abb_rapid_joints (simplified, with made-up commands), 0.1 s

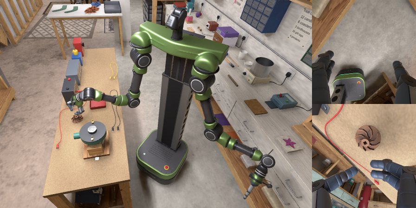R joints 32 6 119 -30 -71 -134, 489 -542 947, 34 -24 -91, -18 93 -32, 24, tips 0 -21 130, 12 21 130, -12 20 130. L joints 84 22 78 44 -96 92, 226 739 802, 8 6 -100, 99 -15 7, 126, tips 0 75 145, 12 -74 147, -12 -74 147. Torso joints 592. Base. Camera 956 424 1972, -62 -35 -70, -54 84 5
T_ROB_R: MoveAbsJ [32.2,5.7,118.8,-29.6,-71.1,-133.8], v10, fine, tool0;
T_ROB_R: g_MoveTo 24.3;
T_ROB_R: Set_thumb [0.0,-21.1,129.7];
T_ROB_R: Set_index [11.5,20.5,130.5];
T_ROB_R: Set_middle [-11.5,20.1,130.2];
T_ROB_L: MoveAbsJ [83.5,22.0,77.6,44.2,-95.5,92.5], v10, fine, tool0;
T_ROB_L: g_MoveTo 126.1;
T_ROB_L: Set_thumb [0.0,75.2,145.4];
T_ROB_L: Set_index [11.5,-74.1,146.5];
T_ROB_L: Set_middle [-11.5,-74.1,146.5];
Set_torso [592.0];
Set_base [0.0,0.0,0.0];

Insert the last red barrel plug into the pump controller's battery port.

T_ROB_R: MoveAbsJ [28.4,12.6,110.6,-22.6,-69.4,-143.3], v400, fine, tool0;
T_ROB_R: g_MoveTo 24.7;
T_ROB_R: Set_thumb [0.0,-21.3,129.7];
T_ROB_R: Set_index [11.5,20.3,130.3];
T_ROB_R: Set_middle [-11.5,20.0,130.1];
Set_base [0.1,0.0,0.0];
